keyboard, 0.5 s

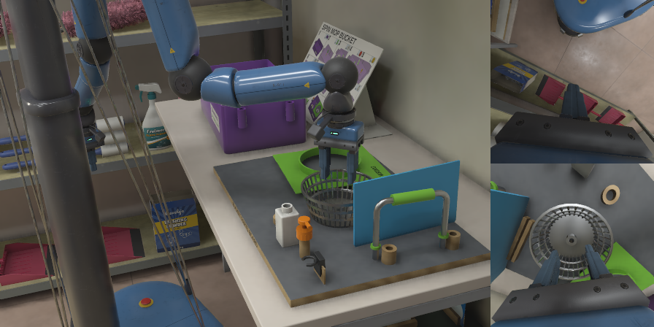R 170 573 1130, 0 100 1, -88 0 48, 50. L -566 817 1767, 0 100 0, -82 0 -57, 0. Base. Camera 1487, -2 43 90, 100 6 0

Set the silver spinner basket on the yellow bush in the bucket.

R> f5 s1
